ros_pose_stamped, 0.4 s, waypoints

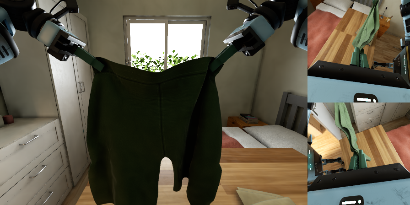R 582 -160 551, 12 69 -71, 99 -14 2, 3. L 583 145 551, 12 -78 -61, -99 -15 0, 3. Base. Head 0 15. Camera 211 0 549, 97 0 -26, 0 -100 0
right_pose: {position: {x: 0.5820, y: -0.1600, z: 0.5510}, orientation: {x: -0.695, y: -0.610, z: -0.294, w: 0.241}}
right_gripper: {position: 0.0032}
left_pose: {position: {x: 0.5832, y: 0.1449, z: 0.5508}, orientation: {x: 0.681, y: -0.584, z: 0.334, w: 0.289}}
left_gripper: {position: 0.0032}
base: {forward: 0.0000, left: 0.0000, turn_left: 0.000}
head: {pan: -0.001, tilt: 0.264}

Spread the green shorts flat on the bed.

right_pose: {position: {x: 0.5820, y: -0.1597, z: 0.5513}, orientation: {x: -0.695, y: -0.610, z: -0.295, w: 0.241}}
right_gripper: {position: 0.0000}
left_pose: {position: {x: 0.5829, y: 0.1453, z: 0.5513}, orientation: {x: 0.680, y: -0.584, z: 0.334, w: 0.290}}
left_gripper: {position: 0.0003}
base: {forward: 0.0000, left: 0.0001, turn_left: 0.000}
